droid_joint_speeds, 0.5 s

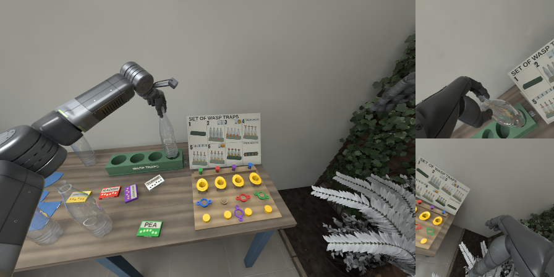R joints 113 78 -64 101 87 -103 25, 382 -440 483, 0 0 -100, 100 -8 0, 96, tips 15 -12 123, 21 106 124, 4 106 125, -13 107 122, -28 104 102. L joints 94 31 -74 69 57 -73 42, 674 203 351, 14 0 -99, -99 -7 -14, 22, tips 15 -29 124, 23 -66 125, 6 -66 125, -10 -43 56, -22 -42 51. Torso joints 357. Base. Head 0 36. Camera 83 -1 644, 80 0 -59, 0 -100 0

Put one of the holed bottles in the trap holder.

[0.00, 0.00, 0.00, 0.00, 0.00, 0.00, 0.00, 0.00, 0.000, 0.000, 0.000, 0.000, 0.000, 0.000, 0.000, 0.000, 0.000, 0.000, 0.000, 0.000, 0.000, 0.000, 0.000, -0.03, 0.02, -0.02, 0.10, -0.09, 0.02, 0.11, 0.93, 0.000, 0.000, 0.000, 0.000, 0.000, 0.000, 0.000, 0.000, 0.000, 0.000, 0.000, 0.000, 0.000, 0.000, 0.000, 0.000, 0.000, 0.000, 0.000, 0.00, 0.00]
